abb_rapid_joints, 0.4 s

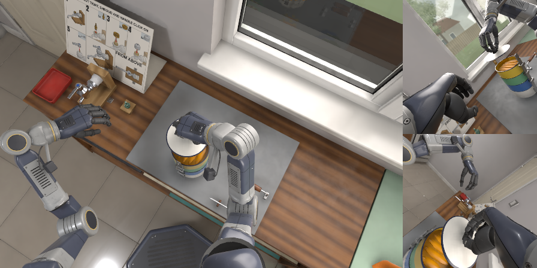R joints 33 37 -19 116 57 -107 -33, 451 -172 325, 23 9 -97, 55 81 20, 16, tips 14 31 124, 21 57 124, 4 67 126, -12 57 122, -27 60 110. L joints -4 39 19 90 52 -103 -55, 531 84 306, 17 -42 -89, -35 82 -45, 29, tips 15 -25 124, 21 -69 126, 4 -69 125, -12 -70 121, -27 -71 109. Torso joints 670. Base. Camera 155 -157 1175, 33 -7 -94, -17 -99 1
T_ROB_R: MoveAbsJ [32.7,36.7,-18.9,116.3,56.7,-106.8,-32.6], vmax, fine, tool0;
T_ROB_R: g_MoveTo 16.2;
T_ROB_R: Set_thumb [13.8,30.8,124.3];
T_ROB_R: Set_index [20.7,57.3,124.3];
T_ROB_R: Set_middle [4.1,66.7,126.3];
T_ROB_R: Set_ring [-12.2,57.2,121.6];
T_ROB_R: Set_little [-27.2,59.7,109.6];
T_ROB_L: MoveAbsJ [-4.4,38.9,18.7,90.3,52.3,-102.5,-54.9], vmax, fine, tool0;
T_ROB_L: g_MoveTo 29.0;
T_ROB_L: Set_thumb [14.9,-25.0,124.0];
T_ROB_L: Set_index [21.4,-69.3,125.5];
T_ROB_L: Set_middle [4.2,-68.7,125.5];
T_ROB_L: Set_ring [-12.3,-69.6,121.4];
T_ROB_L: Set_little [-27.5,-70.9,109.4];
Set_torso [669.8];
Set_base [0.0,0.0,0.0];

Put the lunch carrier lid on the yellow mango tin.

T_ROB_R: MoveAbsJ [35.0,33.9,-18.4,114.6,59.6,-107.4,-39.6], vmax, fine, tool0;
T_ROB_R: g_MoveTo 1.7;
T_ROB_R: Set_thumb [13.3,40.0,122.0];
T_ROB_R: Set_index [20.5,56.5,123.7];
T_ROB_R: Set_middle [4.3,59.2,123.5];
T_ROB_R: Set_ring [-12.2,57.6,121.6];
T_ROB_L: g_MoveTo 29.3;
T_ROB_L: Set_thumb [15.0,-24.8,124.0];
T_ROB_L: Set_middle [4.2,-68.8,125.4];
T_ROB_L: Set_ring [-12.3,-69.3,121.4];
T_ROB_L: Set_little [-27.5,-71.1,109.4];
